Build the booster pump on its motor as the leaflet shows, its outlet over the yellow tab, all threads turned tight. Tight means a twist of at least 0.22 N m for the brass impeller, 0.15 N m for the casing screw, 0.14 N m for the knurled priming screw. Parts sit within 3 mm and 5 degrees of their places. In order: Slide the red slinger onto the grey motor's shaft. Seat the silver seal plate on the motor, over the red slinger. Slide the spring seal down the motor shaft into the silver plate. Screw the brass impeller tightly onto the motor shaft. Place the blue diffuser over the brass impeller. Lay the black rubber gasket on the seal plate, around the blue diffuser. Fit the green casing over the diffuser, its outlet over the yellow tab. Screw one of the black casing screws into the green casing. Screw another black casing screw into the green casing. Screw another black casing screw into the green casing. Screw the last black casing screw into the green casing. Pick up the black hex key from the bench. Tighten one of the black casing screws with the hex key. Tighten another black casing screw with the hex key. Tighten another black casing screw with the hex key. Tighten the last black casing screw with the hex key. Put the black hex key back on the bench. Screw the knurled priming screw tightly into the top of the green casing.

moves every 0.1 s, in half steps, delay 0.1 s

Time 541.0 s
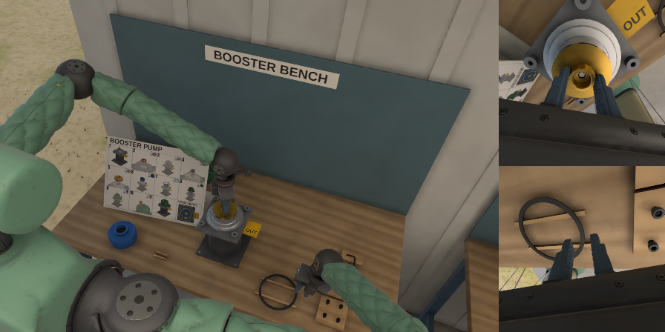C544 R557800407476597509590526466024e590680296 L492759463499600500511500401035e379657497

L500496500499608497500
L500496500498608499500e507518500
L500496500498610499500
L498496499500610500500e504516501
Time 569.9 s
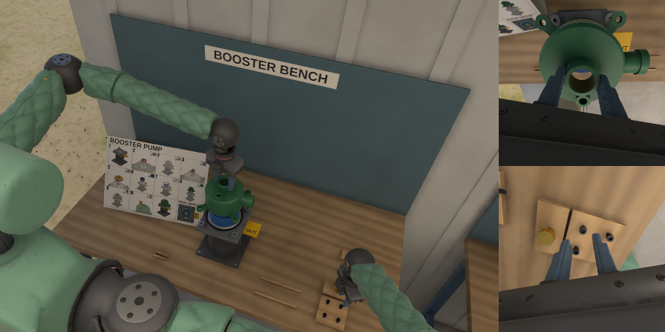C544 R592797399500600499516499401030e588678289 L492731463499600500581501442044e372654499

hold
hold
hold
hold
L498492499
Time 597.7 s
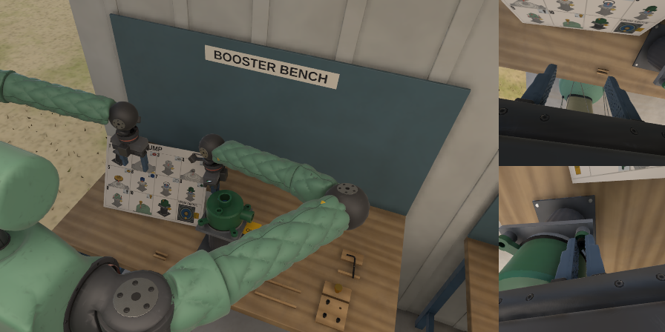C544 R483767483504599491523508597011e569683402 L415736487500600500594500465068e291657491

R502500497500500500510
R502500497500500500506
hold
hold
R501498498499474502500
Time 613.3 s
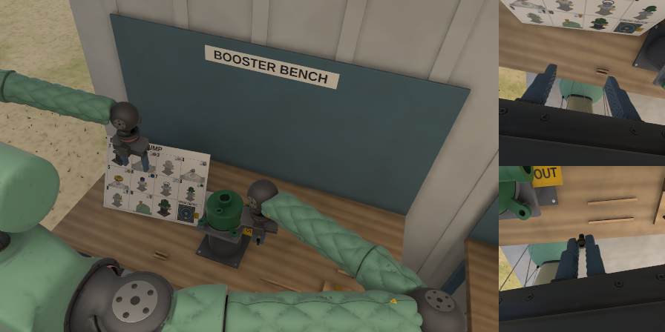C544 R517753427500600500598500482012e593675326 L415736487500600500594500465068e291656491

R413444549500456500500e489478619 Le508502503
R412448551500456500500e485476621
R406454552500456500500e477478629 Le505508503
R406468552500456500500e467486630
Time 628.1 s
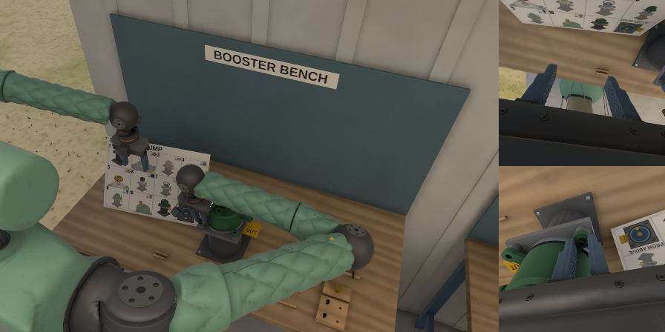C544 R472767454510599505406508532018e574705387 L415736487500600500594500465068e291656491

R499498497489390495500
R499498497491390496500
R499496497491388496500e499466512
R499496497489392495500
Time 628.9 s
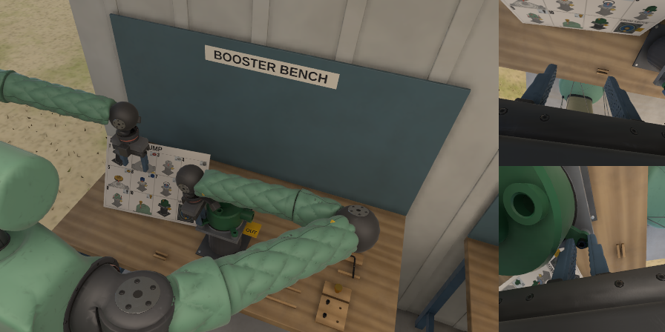C544 R472767454509599505473507404018e575692391 L415736487500600500594500465068e291656491

R499498497489390495500
R498496499489390495500
R498498499489390495500e494470515
R501498498489390495500
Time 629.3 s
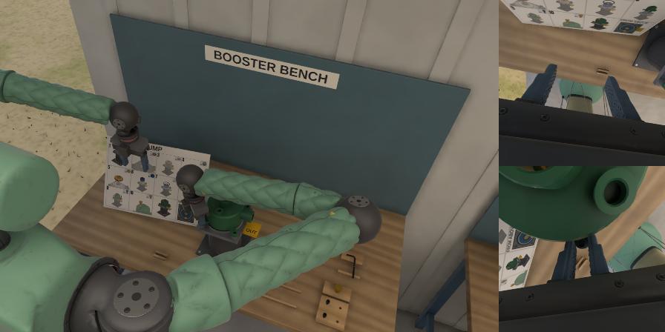C544 R472767454509599505550499413018e575685393 L415736487500600500594500465068e291656491

R501496498490390493500
R499498497489388495500e493474514
R499498497489388495500
R499496497491392496500
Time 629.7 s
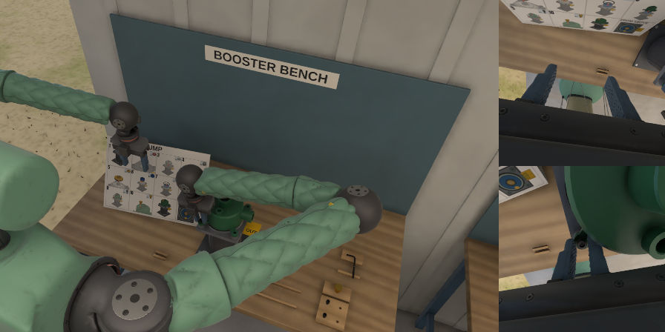C544 R472767454510599505597492476018e574678395 L415736487500600500594500465068e291656491

R499496497491388496500e494472513
R499498497491406496500
R499498497495446497500
R499498497
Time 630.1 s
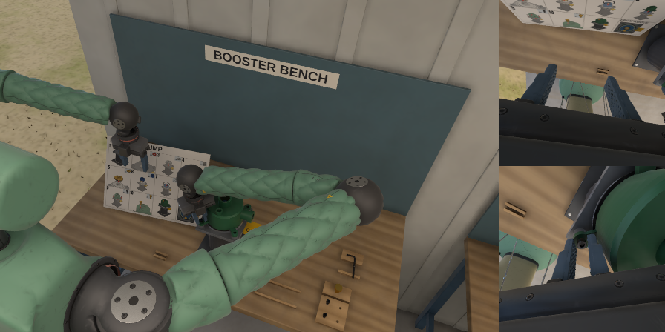C544 R472767454509599505588490546018e573672396 L415736487500600500594500465068e291656491

hold
R501496498500500500482
hold
hold
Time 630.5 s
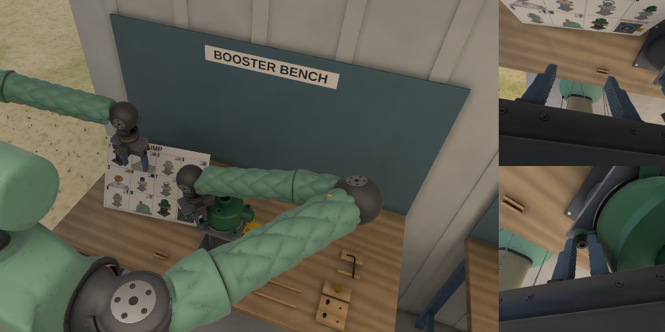C544 R472766454509599505587490548013e573672397 L415736487500600500594500465068e291656491

hold
R500498500502518501500
R500498500506558502500
R501498498509594504500e498528499
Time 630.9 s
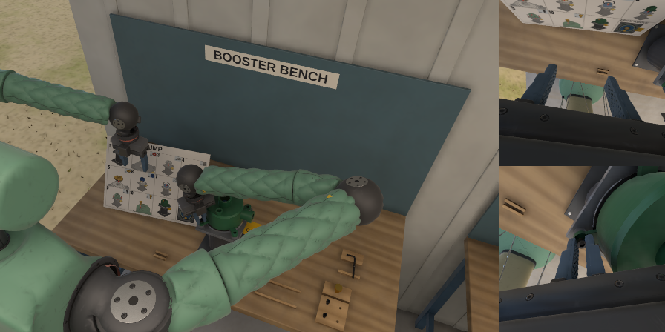C544 R472766454509599504591490540012e573672396 L415736487500600500594500465068e291656491

R501498498511610505500
R501498498511612505500
R501498498512614503500
R501498498512614503500e501532496
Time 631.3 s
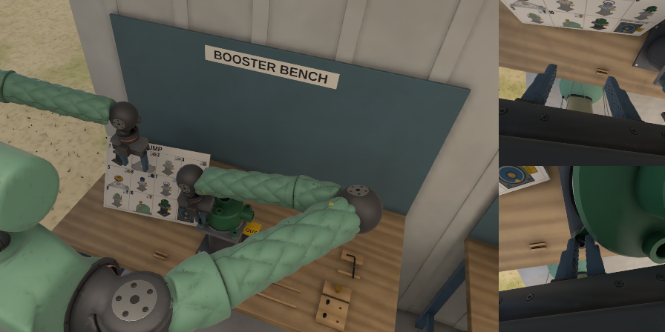C544 R472766454509599504593493464012e574678395 L415736487500600500594500465068e291657491

R501498498511610505500
R501498498511608505500
R501498498511612505500e500536493
R501500498511612505500
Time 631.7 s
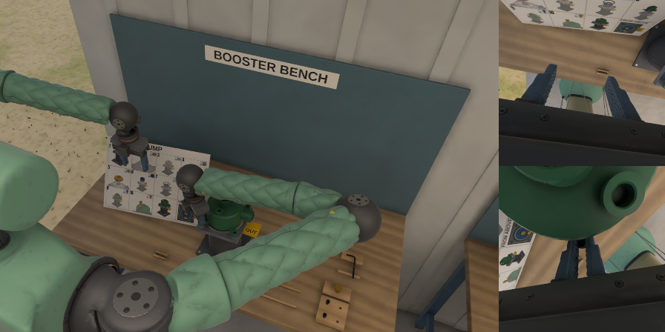C544 R472766454509599504539500408012e575684393 L415736487500600500594500465068e291656491

R501500498512610503500
R501500498512612503500e499534494
R501500498514612505500
R501500498513610506500
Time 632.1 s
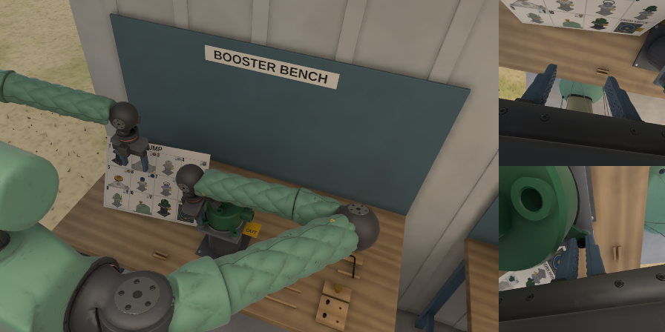C544 R472766454509599504461507408012e575691391 L415736487500600500594500465068e291656491

R501500498511610505500e497532493
R501500498511610505500
R501500498511610502500
R501500498512610503500
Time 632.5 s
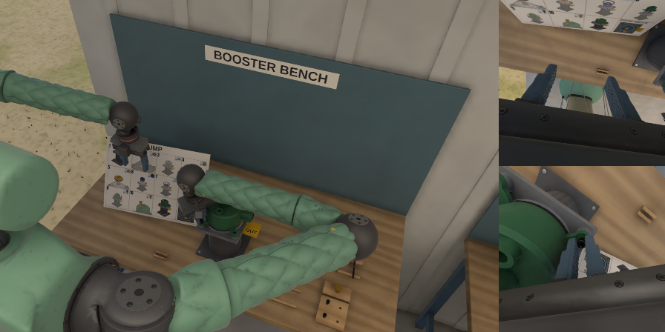C544 R472766454509600504406510466011e575697389 L415736487500600500594500465068e291656491

R501500498512610503500e495536494
R499500497511612505500
R499500497509610504500
R499500497511612505500e492536494
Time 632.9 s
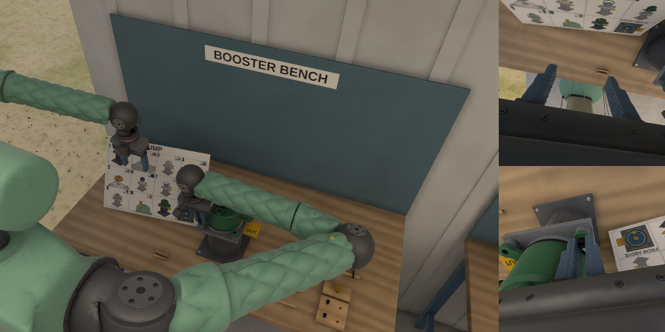C544 R472766454509599505411506544011e574705387 L415736487500600500594500465068e291656491

R499500497511608505500
R499502497511610505500
R499502497511610505500e490538493
R499502497509594504500
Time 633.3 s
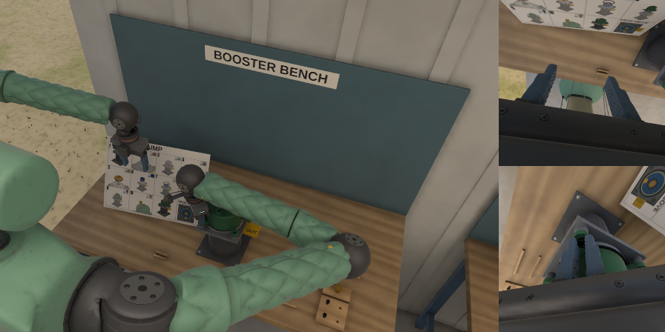C544 R472766454510599505469498595011e573712385 L415736487500600500594500465068e291656491

R499502497505552503500
hold
hold
R499502497500500500510
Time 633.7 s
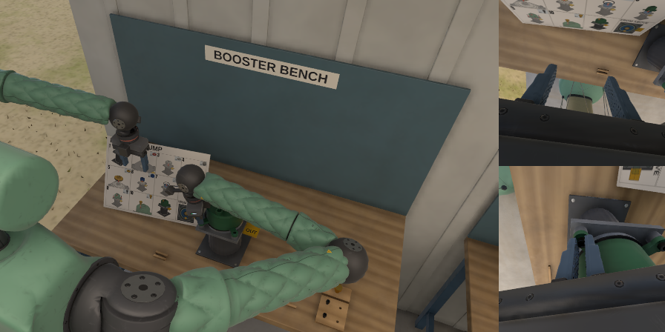C544 R472766454509599505502495600011e572716383 L415736487500600500594500465068e291656491

R499502497500500500507
R499502497
hold
R499496497500496500500
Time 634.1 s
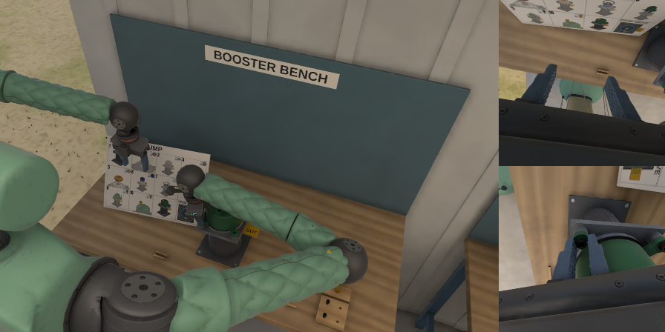C544 R472767454509599504503495600018e572716383 L415736487500600500594500465068e291656491

R499496497497462498500
R499498497493420495500
R498498499491398496500e505466513
R498496499491390496500
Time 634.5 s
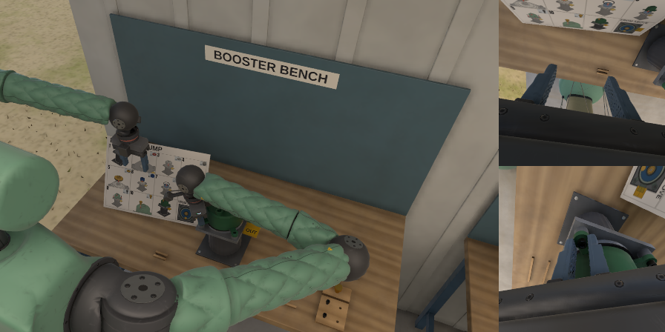C544 R472767454510599505466499594018e573714384 L415736487500600500594500465068e291656491

R501496498489388495500
R499496497489388495500e503466514
R499496497489390495500
R499496497491388496500
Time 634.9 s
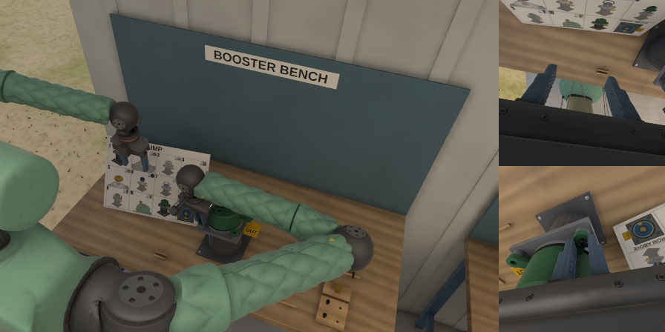C544 R472767454509599504409507541018e574706386 L415736487500600500594500465068e291656491

R499498497491388496500e501466513
R501498498491392496500
R498498499489392495500
R499498497489390495500e501468513
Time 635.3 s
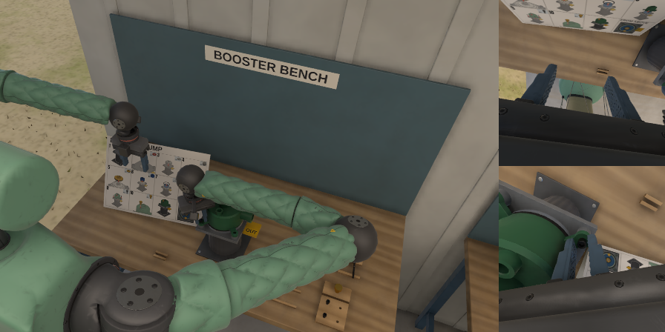C544 R472767454509599505408510463018e575699388 L415736487500600500594500465068e291656491

R498496499491390496500
R501496498491388496500
R499496497489388495500
R499496497490388493500e497470515
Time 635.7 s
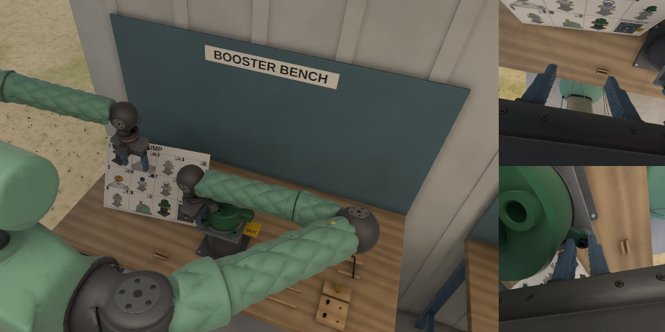C544 R472767454509599505463508407018e575692390 L415736487500600500594500465068e291656491

R499498497490390493500
R498498499489390495500e497466515
R499496497489390495500
R499496497491390496500
